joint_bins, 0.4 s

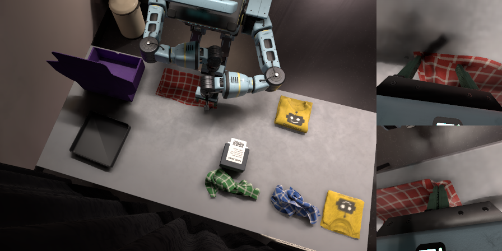R joints 128 -4 -90 101 -93 91 -75, 383 107 839, 12 0 -99, -2 100 0, 3. L joints 118 31 -84 104 86 -94 -107, 502 114 814, 0 0 -100, 0 -100 0, 86. Torso joints 292. Base. Camera 1040 232 2142, -28 -12 -95, -29 96 -4

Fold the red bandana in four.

128 128 128 128 128 128 128 12 128 127 128 127 128 128 128 188 128 128 128 128
